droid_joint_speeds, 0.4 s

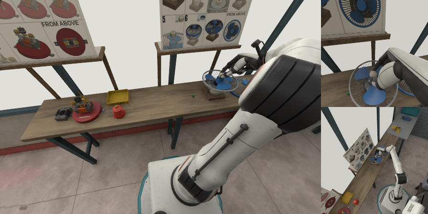R joints 54 10 96 30 69 -53, 544 -333 956, 25 49 -84, 88 -48 -2, 12, tips 21 44 176, 22 93 178, 9 63 90, -15 61 80, -31 59 73. Torso joints 307. Base. Camera 16 142 1369, 62 -10 -77, -16 -99 0

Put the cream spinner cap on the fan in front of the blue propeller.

[0.00, 0.00, 0.03, 0.03, -0.03, -0.02, 0.93, -0.001, -0.012, 0.003, -0.002, 0.014, 0.004, 0.000, -0.002, 0.001, 0.000, 0.000, 0.000, 0.000, 0.000, 0.000, 0.000, 0.000, 0.000, 0.000]
